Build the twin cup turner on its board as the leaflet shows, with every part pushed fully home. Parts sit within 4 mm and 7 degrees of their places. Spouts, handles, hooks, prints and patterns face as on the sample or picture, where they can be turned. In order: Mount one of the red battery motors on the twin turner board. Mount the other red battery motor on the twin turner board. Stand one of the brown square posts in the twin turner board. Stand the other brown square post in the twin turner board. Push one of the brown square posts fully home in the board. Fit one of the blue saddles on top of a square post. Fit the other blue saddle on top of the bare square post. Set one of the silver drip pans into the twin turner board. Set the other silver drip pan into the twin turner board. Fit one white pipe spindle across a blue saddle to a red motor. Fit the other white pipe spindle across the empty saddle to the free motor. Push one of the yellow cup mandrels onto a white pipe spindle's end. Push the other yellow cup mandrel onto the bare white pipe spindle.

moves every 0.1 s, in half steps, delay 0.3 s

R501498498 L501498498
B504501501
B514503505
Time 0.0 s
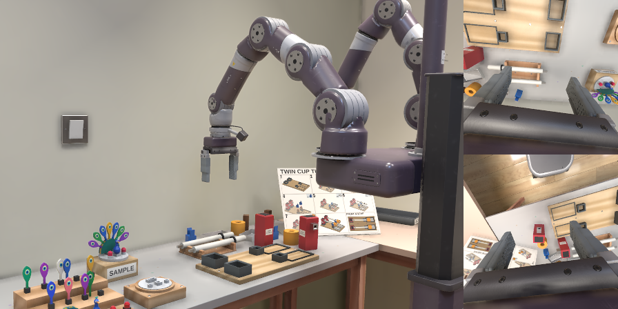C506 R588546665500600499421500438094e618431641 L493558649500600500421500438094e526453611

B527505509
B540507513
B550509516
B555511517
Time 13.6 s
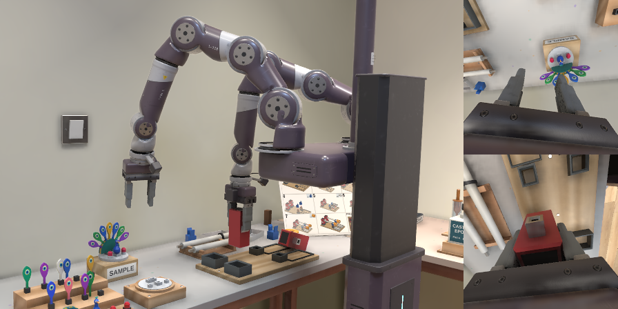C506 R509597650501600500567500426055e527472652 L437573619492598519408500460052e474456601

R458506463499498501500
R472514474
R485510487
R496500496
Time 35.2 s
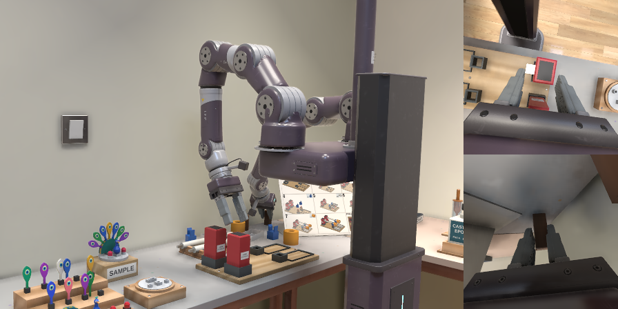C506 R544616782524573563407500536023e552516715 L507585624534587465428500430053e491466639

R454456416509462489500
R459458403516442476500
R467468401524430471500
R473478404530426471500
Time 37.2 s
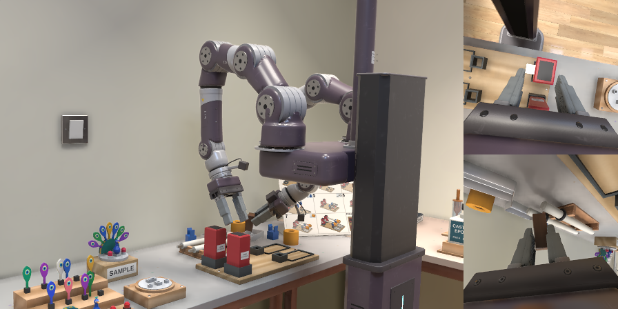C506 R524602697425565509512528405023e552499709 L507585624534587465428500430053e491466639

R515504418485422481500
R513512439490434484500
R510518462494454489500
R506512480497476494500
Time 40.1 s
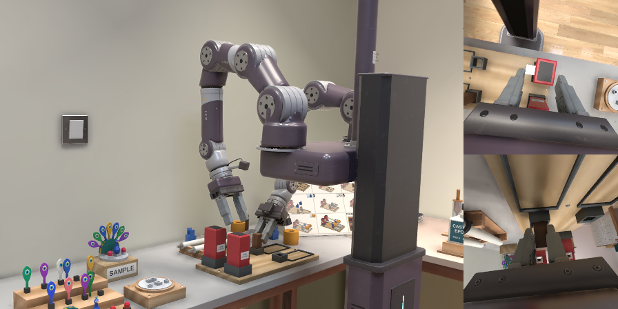C506 R527612671458569441582501442023e547503709 L508585623534588465428500430053e491466640

R501500499
hold
R503498497500498500500
R504494499500500500500
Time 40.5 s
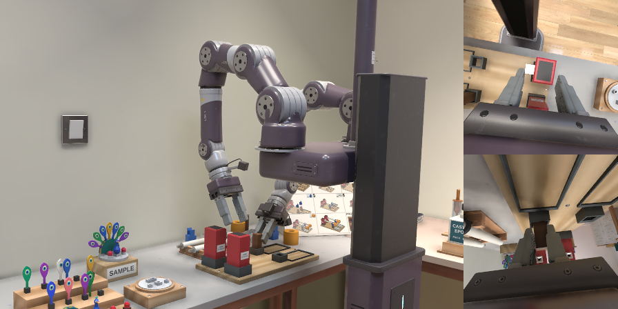C506 R527612671457568441581501442035e548503710 L507586623534587465428500430053e491467639

R507476510500506500500
R510460527503516500500
R502454557514542500500
R494462582524568499510
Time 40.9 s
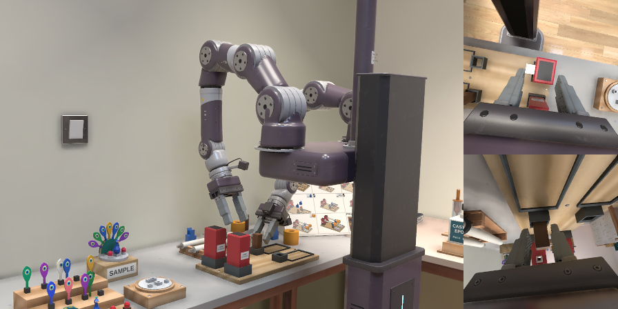C506 R527611671457568441581501442035e548503710 L507585623534587465428500430053e491466639

R488474593531576497500e510458496 Le501502499
R485486593533572496500
R482492590530570496500
R482496588525568497500
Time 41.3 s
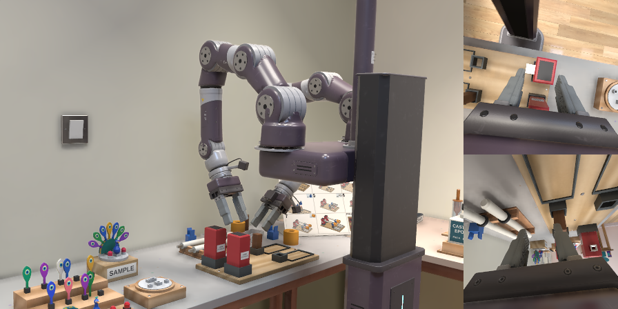C506 R527602685441574468556509417045e554493713 L507585624534587465428500430053e491466639

R485496588521570499500
R485494588518572499500
R486494583513570502500
R488494582508572503500
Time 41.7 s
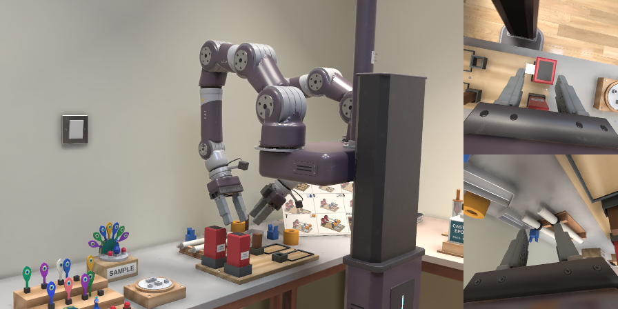C506 R524601704440578515510526404045e550489708 L507585624534587465428500430053e491466639

R489494581503574506500
R491494579499576507500
R492494578496576510500
R491494576490578513500
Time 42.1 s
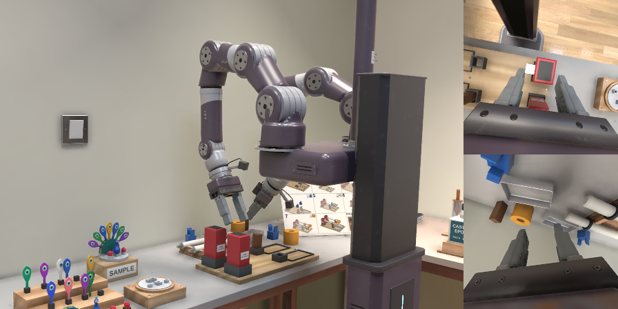C506 R522600723456576548462533414045e543488699 L507585623534587465428500430053e491466639

R492496572486580517500
R492498572483582520500
R492502569480582522500
R491504565480580525500
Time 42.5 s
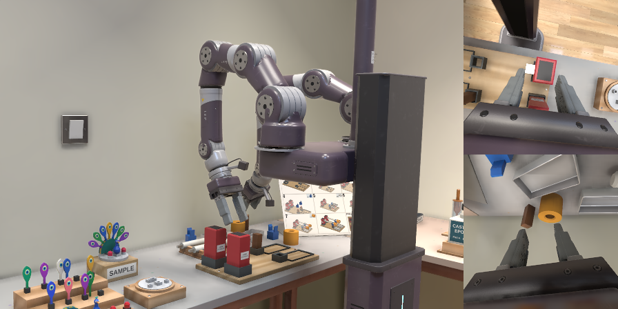C506 R521599741485577562415522453045e539487697 L507585623534587465428500430053e491466639

R494510551483562522500
R498516535489542517500
R501510518494522508500
R501502504
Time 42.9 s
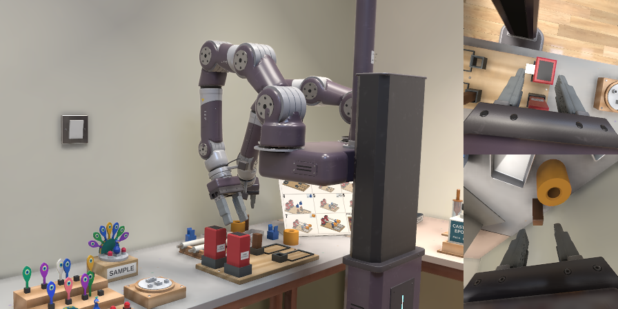C506 R519601754504584553400503503045e540490703 L507585624534587465428500430053e491466639

hold
hold
R508518500
R514538500501502501500
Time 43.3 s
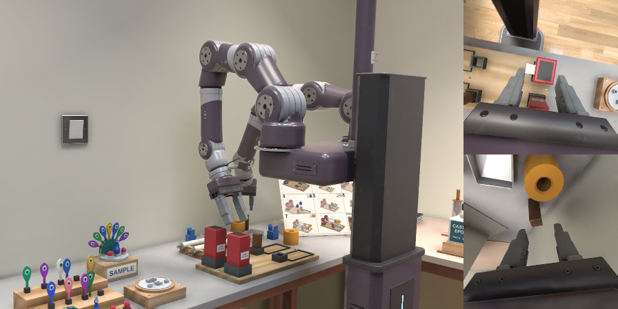C506 R519603757506586551401500512045e540493705 L507585623534587465428500430053e491466639

R514550506
R508548514
R506542514
R504530510501500499500
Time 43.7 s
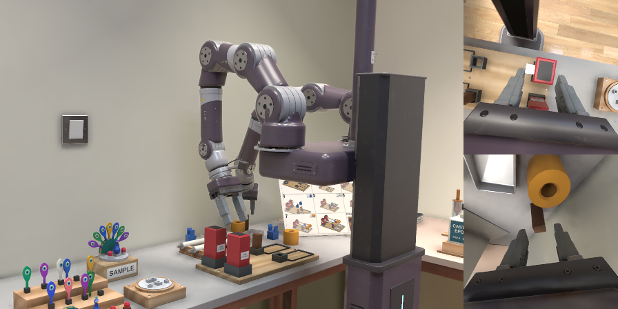C506 R521609758506586551401500513045e541499706 L507585624534587465428500430053e491466639

R501514504
hold
R500498500
R501498499500500500460
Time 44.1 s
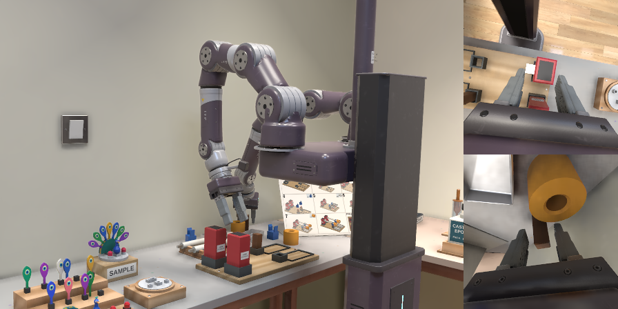C506 R521616760507586551401500513045e542506707 L507585624534587465428500430053e491466639

R501498499500500500460
R501498499500500500460
hold
hold
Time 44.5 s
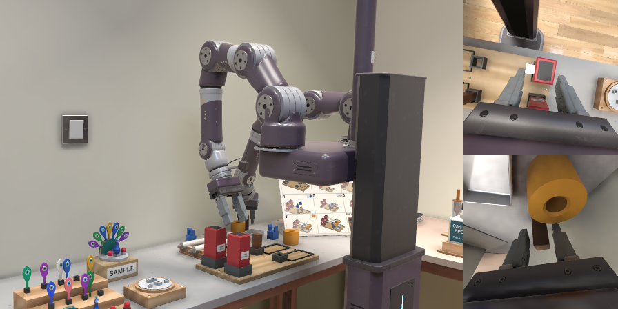C506 R521617760507586551401500513025e542507707 L507585623534587465428500430053e491466639

hold
R503472497
R503444494500496500500
R506416480501486493500
R513404459504472482500
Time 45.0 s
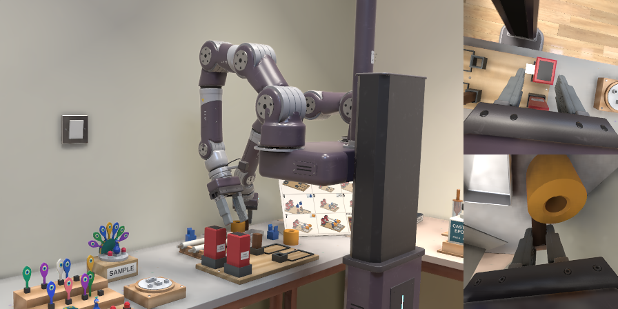C506 R521617760507586551401500513022e542507707 L507585623534587465428500430053e491466639

R518416429506450469500
R522440403510430459500
R525466389512416458500
R522486386509412460500
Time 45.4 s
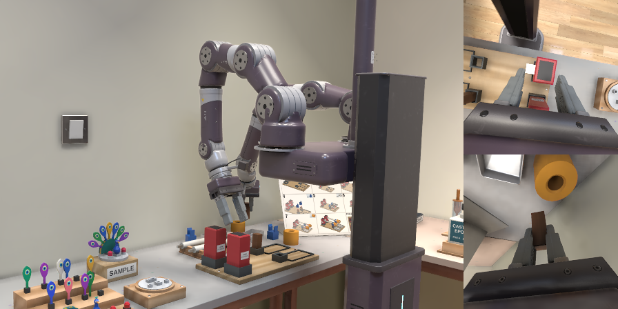C506 R522601756506584553400505502022e541490705 L507585624534587465428500430053e491466639

R522498383506412466500
R522500380505412470500
R520502380500414477500
R521502376495414480500
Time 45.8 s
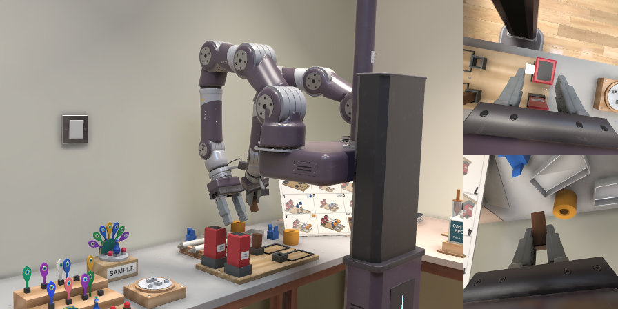C506 R527593732494580560426537444022e537478690 L507585623534587465428500430053e491466639

R521504376490420484500
R524504373486422489500
R525502372479424493500
R527502370472426494500
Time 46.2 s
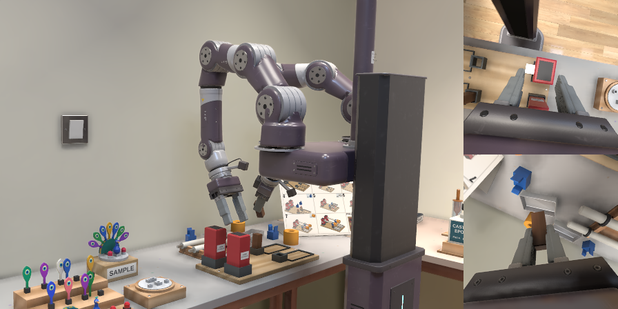C506 R531593707473583549478545413022e536477682 L507585623534587465428500430053e491466639

R528502369466430497500
R530504373463436500500
R529506384462444501500
R525512403463454502500
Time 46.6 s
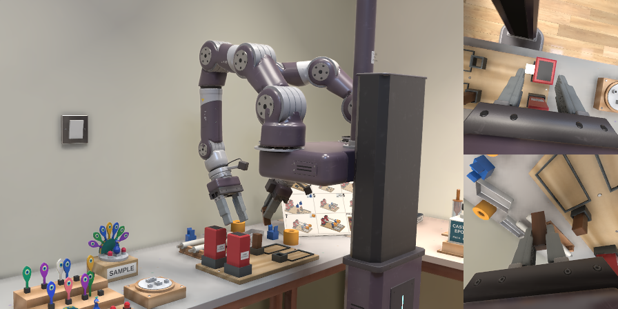C506 R535594684460589522524533409022e536477679 L507585623534587465428500430053e491466639

R521524418467464501500e494550528
R519534431470472501500e484562521
R512540455482482501500e490564515 Le500500500
R507542479490492501500e497554508 Le499500501
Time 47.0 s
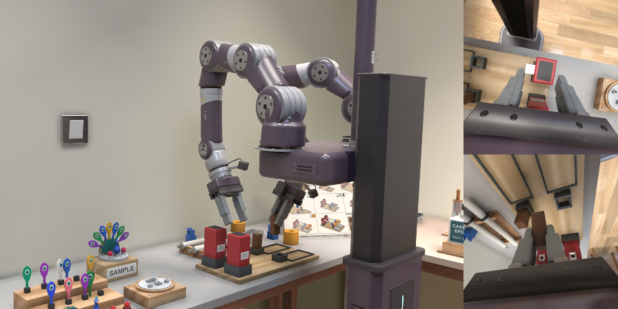C506 R540595660459590483558511419022e537481682 L507585623534587465428500430053e491466639

R506528492
hold
hold
hold
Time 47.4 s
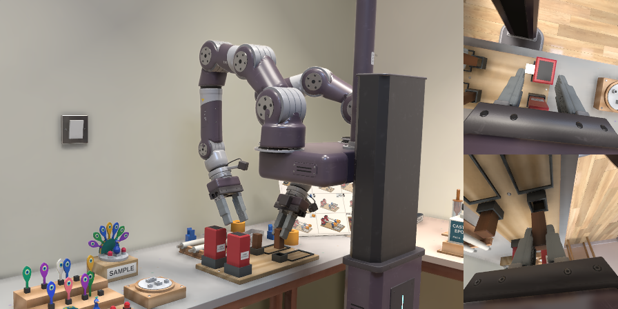C506 R542604651462585465569501428022e535494685 L507585623534588465428500430053e491466639

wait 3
R500500500
hold
hold
R503498500
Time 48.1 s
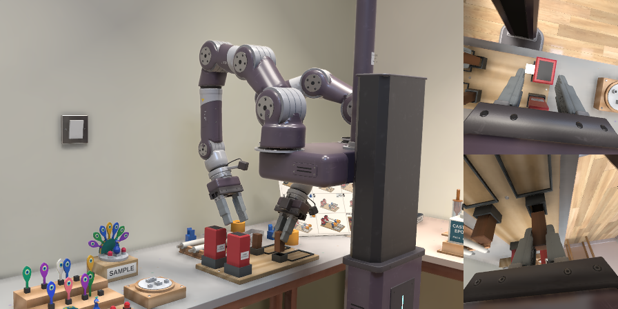C506 R542605650462585464569500428022e535495685 L507585623534587465428500430053e491466639

hold
R503504500
R504510501
R504516501
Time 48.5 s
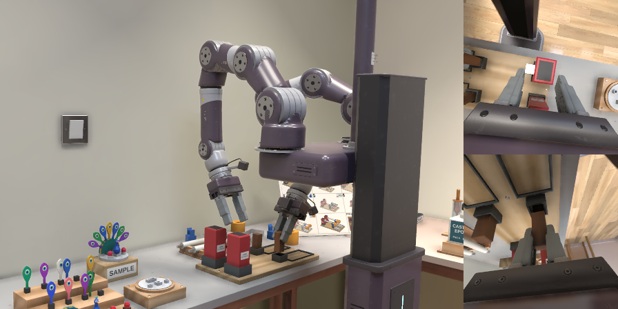C506 R542605651462585464569500428022e535495685 L507585623534587465428500430053e491466639

R503516500
R503516500503498500500
R501518499
R501524499501500499500
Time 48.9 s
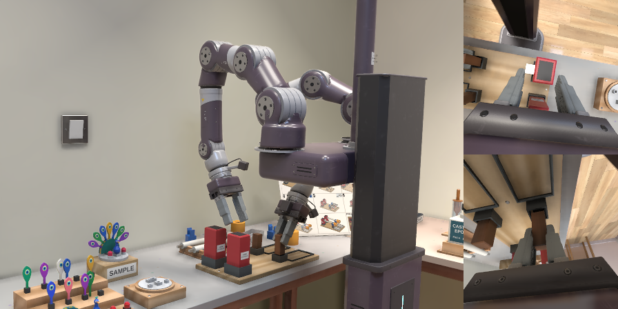C506 R542608651462585464569500428022e535497686 L507585623534587465428500430053e491466639

R500534497
R500540497
R497532497
R497528497
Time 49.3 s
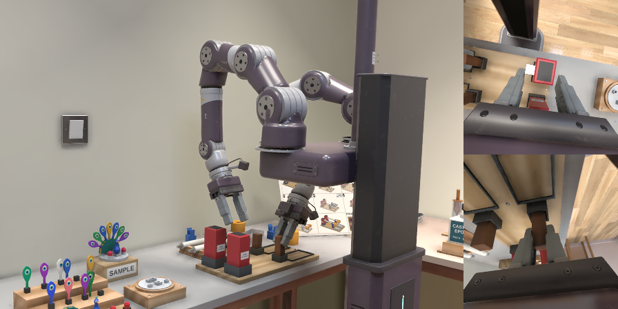C506 R543609651461585464569501428022e536499687 L507585623534588465428500430053e491466639

R499528496
R499526496
hold
hold
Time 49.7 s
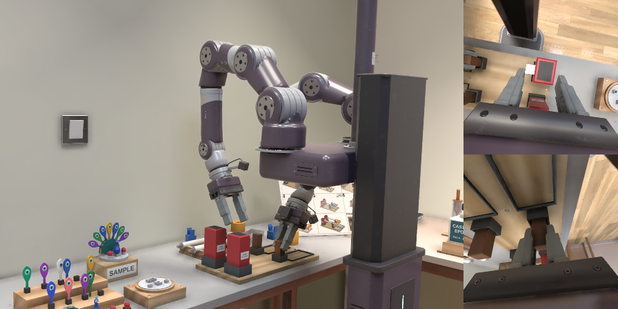C506 R542613651461585464569501428022e535503687 L507585623534588465428500430053e491466639

R500512497501500499500
R501502499500500500512
R503500500
hold
hold
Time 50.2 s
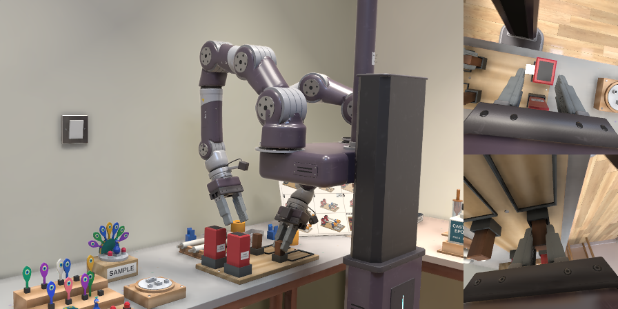C506 R542613651462585464569501428034e535503687 L507586623534587465428500430053e491467639

R503494500
R507478504
R510460510501500499500
R510446513511500489500
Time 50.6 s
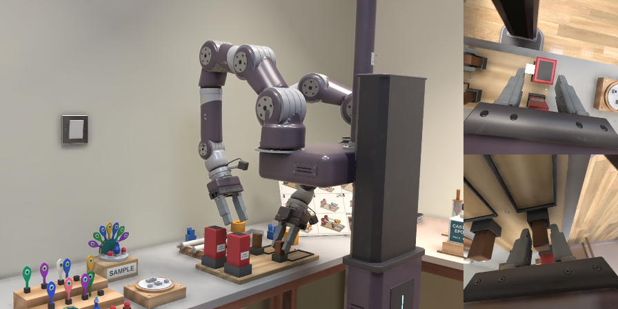C506 R543612651462585464569501428034e536503687 L507585623534587465428500430053e491466639

R503442517523500478508
R471456534530498471500
R440474553531500466500
R427484563529502469500
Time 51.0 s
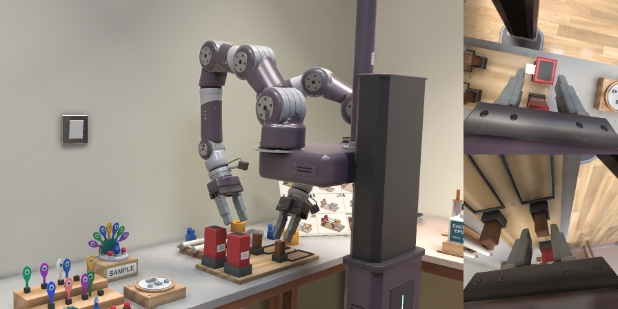C506 R544604654467589469569501428039e536494687 L507585624534587465428500430053e491466639

R431492562523500478500
R450506546516500487500
R469516528510500493500
R486512511
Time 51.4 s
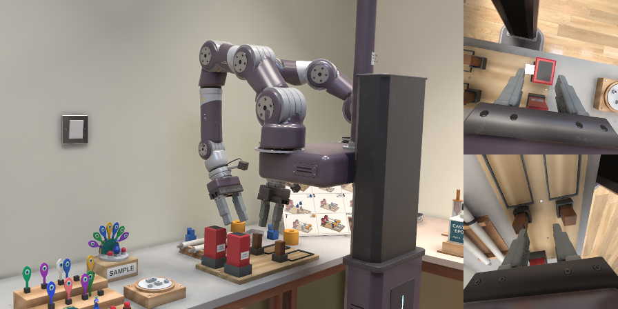C506 R531599666489599489569500428042e533473674 L507585623534587465428500430053e491466639

R496504504503500497500
R500500500
hold
R501502499
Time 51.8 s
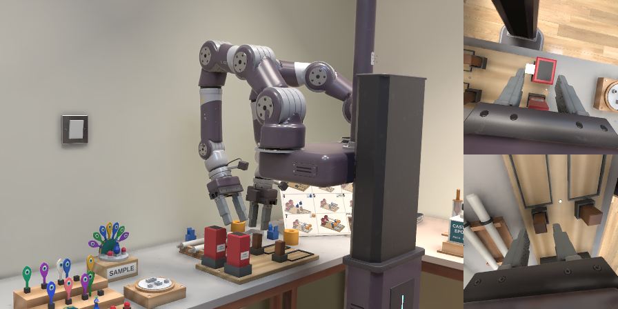C506 R527601670493599493569500428042e532474673 L507585623534587465428500430053e491466639

R501516499497500503500
R501530499494500506500
R501540499493500507500
R501542496494500506500
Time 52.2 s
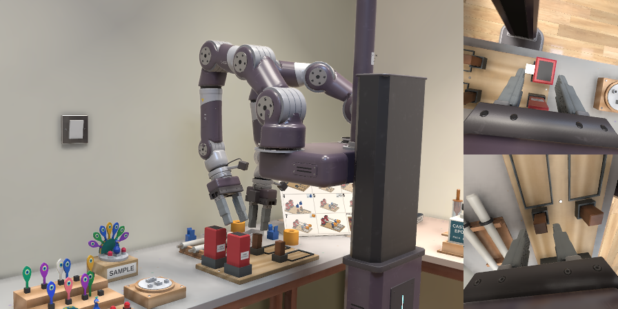C506 R527602670493599493570500428042e531475673 L507585623534587465428500430053e491466639

R501534496496500504500
R500526497
R501514499
R501504499
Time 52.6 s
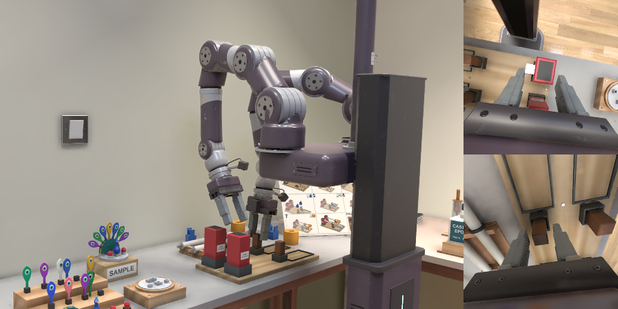C506 R526610669489599489570499428042e530483676 L507585624534587465428500430053e491466639

hold
R501498499500500500460
R501498499500500500460
R501498499500500500460
R503498500500500500490
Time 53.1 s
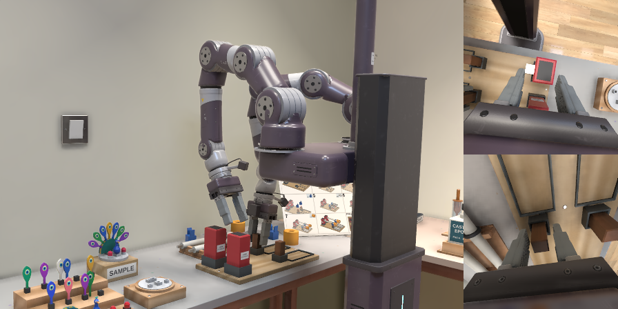C506 R526613669488599488569500428042e529487677 L507585623534587465428500430053e491466639

R503498500500500500490
R503498500500500500490
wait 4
R500498500506500497500
R500500497510502493500
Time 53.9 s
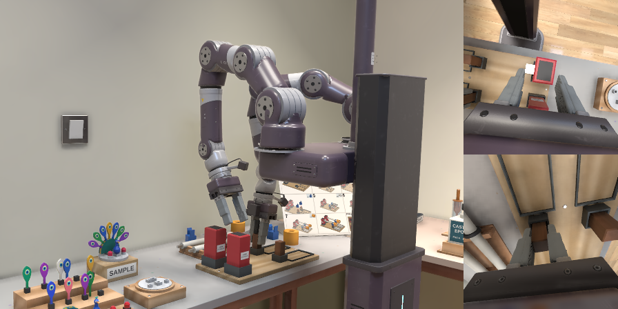C506 R526613669488599488569499428026e529487677 L507585623534587465428500430053e491466639

R500508497510502493500
R500516497
R500520497
R500526497
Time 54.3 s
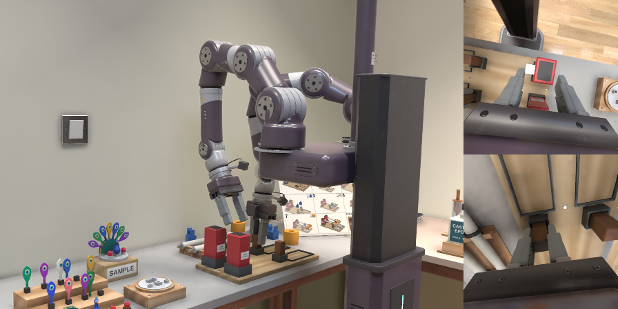C506 R526613669492599492569500428026e529487674 L507585623534587465428500430053e491466639

R501530499
R503532500
hold
hold
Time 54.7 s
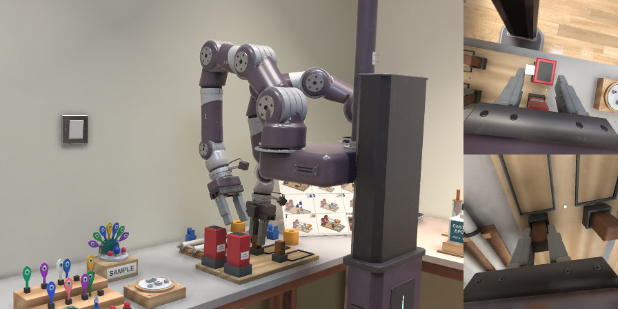C506 R526614668492599493569501428026e528487673 L507585623534588465428500430053e491466639

R503514500
R501504499500500500512
R501502499
R501500499
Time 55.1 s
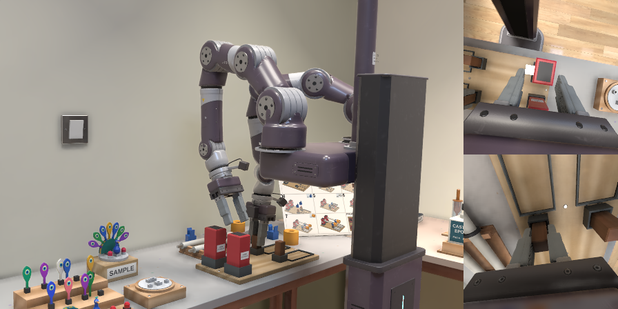C506 R526614668491599493569501428026e528488673 L507586623534588465428500430053e491467639

hold
R503492497
R503472500501500501500
R504444504501502501500
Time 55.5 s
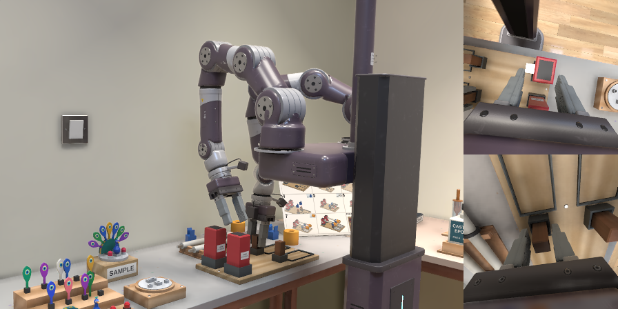C506 R526614668491599493569501428038e528488673 L507585624534587465428500430053e491466639

R507414516501510499500
R512396530503522497500
R521406561504544496500
R530428591503564494500
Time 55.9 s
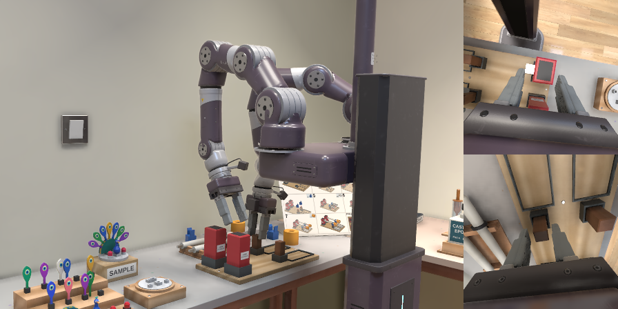C506 R526606669491599493568502427038e530482672 L507585623534587465428500430053e491466639

R533456611501578493500
R533480613501582493500
R531494612501582493500
R531496612501584493500
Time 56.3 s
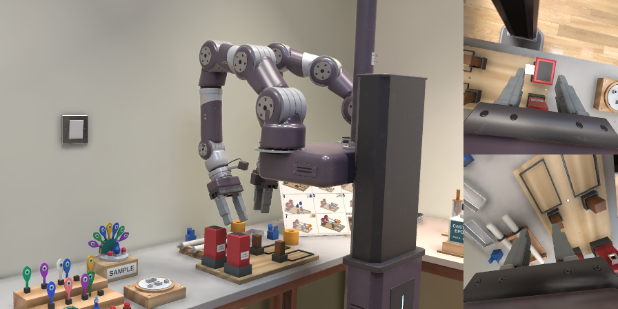C506 R530588683492600498537502407038e539463679 L507585623534587465428500430053e491466639

R531500612500582494500
R530504611499580496500
R527516602496572499500
R525534591497564500500
